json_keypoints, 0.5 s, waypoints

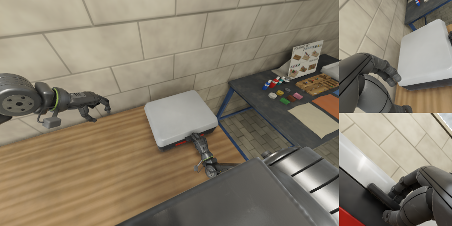R 384 -284 106, 87 -1 -49, 49 1 87, 16, tips 13 26 105, 20 53 106, 6 55 106, -8 34 55, -18 33 50. L 456 98 433, 3 -7 -100, -50 86 -7, 40, tips 13 -13 104, 20 -65 105, 6 -65 105, -8 -33 55, -18 -33 50. Base. Head -22 52. Camera 119 -27 781, 57 -23 -79, -37 -93 0
{"right": {"points": [279.4, -282.5, 164.8, 375.5, -284.2, 90.7, 392.9, -283.9, 121.9], "thumb": [12.5, 25.7, 104.5], "index": [20.0, 53.4, 105.6], "middle": [5.7, 54.7, 105.8], "ring": [-8.3, 34.0, 55.3], "little": [-18.1, 32.6, 49.7]}, "left": {"points": [452.6, 106.2, 552.9, 441.6, 124.0, 431.1, 471.3, 72.5, 435.4], "thumb": [12.7, -13.1, 104.4], "index": [20.0, -65.3, 105.4], "middle": [5.7, -65.4, 105.4], "ring": [-8.0, -33.5, 55.3], "little": [-17.9, -32.7, 50.0]}, "base": [0.0, 0.0, 0.000], "head": [-0.384, 0.907]}

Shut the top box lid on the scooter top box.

{"right": {"points": [282.7, -283.5, 162.4, 380.8, -284.0, 92.6, 391.0, -283.9, 109.9], "thumb": [12.6, 25.7, 104.5], "index": [17.8, 41.0, 101.9], "middle": [4.9, 38.8, 99.6], "ring": [-8.3, 34.1, 55.3], "little": [-17.9, 32.6, 49.8]}, "left": {"points": [454.4, 105.3, 552.6, 443.1, 123.5, 430.8, 472.9, 71.7, 435.0], "thumb": [12.5, -13.1, 104.4], "index": [20.0, -65.4, 105.4], "middle": [5.6, -65.4, 105.4], "ring": [-8.1, -33.8, 54.7], "little": [-17.5, -32.6, 49.7]}, "base": [0.0, -0.1, 0.000], "head": [-0.383, 0.905]}
